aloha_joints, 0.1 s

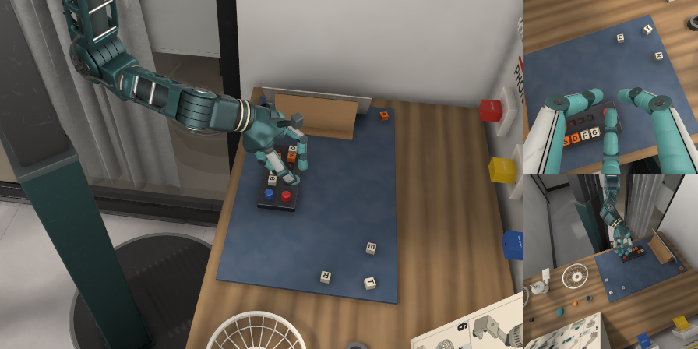R joints 69 -17 115 56 -59 86, 297 -278 144, 35 -45 -82, -93 -11 -35, 25, tips 0 -22 153, 18 10 152, -17 10 152. Torso joints 811. Base. Camera -122 -846 932, 34 57 -75, 85 -53 -1
[1.205, -0.298, 1.999, 0.981, -1.035, 1.494, 0.17, 0.000, -0.022, 0.153, 0.018, 0.010, 0.152, -0.017, 0.010, 0.152, 0.811, 0.000, 0.000, 0.000]

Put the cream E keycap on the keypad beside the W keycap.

[1.168, -0.200, 1.967, 0.984, -0.910, 1.579, 0.19, 0.000, -0.023, 0.153, 0.019, 0.012, 0.153, -0.019, 0.011, 0.152, 0.811, 0.000, 0.000, 0.000]
